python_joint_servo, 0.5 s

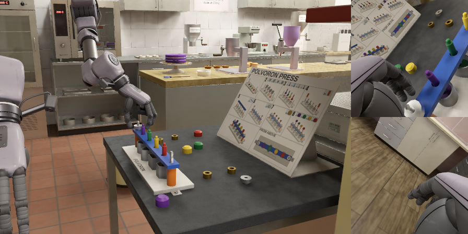R joints 39 -20 31 147 38 -152, 620 59 124, 0 0 -100, 100 0 0, 96, tips 15 -12 123, 26 105 124, 5 106 125, -16 106 122, -40 102 103. L joints -54 9 105 -43 -46 100, 97 396 89, 0 0 -100, -45 -89 0, 43, tips 15 -18 124, 23 -76 125, 5 -76 125, -11 -40 66, -27 -38 59. Torso joints 725. Base. Camera 1143 117 397, -90 35 -25, 37 93 0
right.servo_j([0.689, -0.346, 0.536, 2.561, 0.666, -2.650])
right.gripper.move(0.096)
right.move_thumb(0.015, -0.012, 0.123)
right.move_index(0.026, 0.105, 0.124)
right.move_middle(0.005, 0.106, 0.125)
right.move_ring(-0.016, 0.106, 0.122)
right.move_little(-0.040, 0.102, 0.103)
left.servo_j([-0.945, 0.164, 1.839, -0.744, -0.807, 1.751])
left.gripper.move(0.043)
left.move_thumb(0.015, -0.018, 0.124)
left.move_index(0.023, -0.076, 0.125)
left.move_middle(0.005, -0.076, 0.125)
left.move_ring(-0.011, -0.040, 0.066)
left.move_little(-0.027, -0.038, 0.059)
torso.move(0.725)
base.move(0.000, 0.000, 0.000)

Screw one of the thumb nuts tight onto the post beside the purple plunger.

left.servo_j([-0.847, 0.087, 1.859, -0.672, -1.099, 1.884])
left.gripper.move(0.042)
left.move_ring(-0.012, -0.040, 0.065)
